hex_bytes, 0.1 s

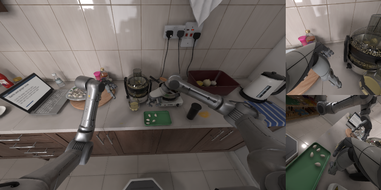R 79 517 438, 0 100 0, -100 -1 -9, 10, tips 17 32 122, 18 69 124, 7 47 80, -11 43 71. L -208 466 536, 49 86 10, 20 1 -98, 101, tips 9 7 134, 25 -110 136, 6 -110 136, -11 -110 132. Base. Head -3 43. Camera 599, 0 68 73, 100 0 0

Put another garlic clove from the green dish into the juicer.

8317DD8957FC7FE7DAE7A800800800800800800800800800800800800804801801800800800073800800800800800800800800800800800800800800800800800
